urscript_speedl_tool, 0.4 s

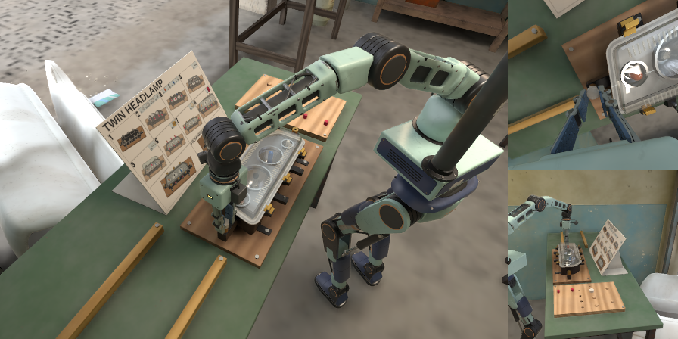R -30 690 445, 0 100 0, 59 0 81, 25. Base. Camera 765, 5 74 67, 100 -6 0

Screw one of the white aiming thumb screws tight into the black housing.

speedl(in_tool([0.001, 0.000, 0.000, 0.00, 0.00, 0.30]), a=5)
rq_move(235)
set_base([0.000, 0.000, 0.000])
